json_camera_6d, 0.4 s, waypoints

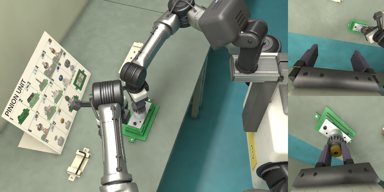R -25 21 1358, 7 56 83, -46 -72 52, 30. L -85 82 1021, 3 49 87, 34 -82 45, 94. Base. Camera 1285, -6 -56 -83
{"right": {"position": [-0.025, 0.021, 1.358], "rotation": [-0.883, 0.421, -0.208, -0.464, -0.717, 0.520], "gripper": 0.030}, "left": {"position": [-0.085, 0.082, 1.021], "rotation": [-0.941, -0.282, 0.188, 0.338, -0.825, 0.453], "gripper": 0.094}, "base": [0.000, 0.000, 0.000]}

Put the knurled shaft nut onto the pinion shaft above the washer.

{"right": {"position": [-0.026, 0.021, 1.360], "rotation": [-0.899, -0.324, 0.293, 0.432, -0.764, 0.480], "gripper": 0.000}, "left": {"position": [-0.085, 0.083, 1.021], "rotation": [-0.941, -0.282, 0.188, 0.338, -0.825, 0.454], "gripper": 0.094}, "base": [0.000, 0.000, 0.000]}
